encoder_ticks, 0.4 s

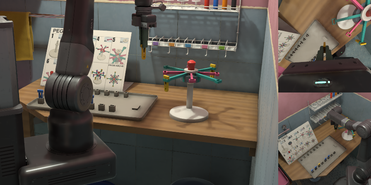R joints -42 25 76 -1 80 35, 459 268 271, 0 -3 -100, 12 -99 3, 7. Torso joints 421. Base. Camera -300 -1207 609, 43 85 -31, 90 -45 1
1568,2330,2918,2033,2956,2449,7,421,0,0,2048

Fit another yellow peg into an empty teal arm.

1662,2406,2816,2026,2979,2270,0,421,0,0,2048
